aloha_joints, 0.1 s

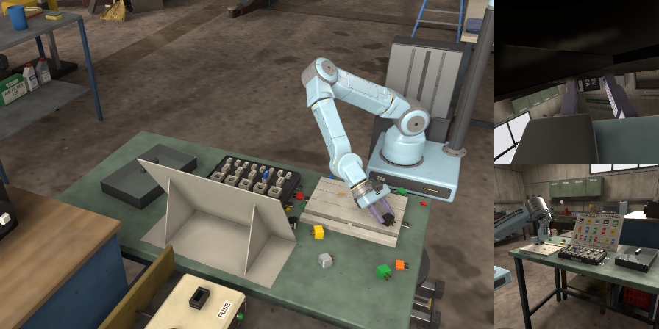R joints 61 60 62 120 21 15 71, 555 7 32, 40 73 -56, -87 49 1, 36. Torso joints 488. Base. Camera 1688 81 941, -76 -34 -56, -41 91 -1
[1.059, 1.042, 1.085, 2.088, 0.365, 0.264, 1.232, 0.50, 0.488, 0.000, 0.000, 0.000]

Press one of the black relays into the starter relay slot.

[1.059, 1.042, 1.086, 2.088, 0.365, 0.263, 1.232, 0.00, 0.488, 0.000, 0.000, 0.000]
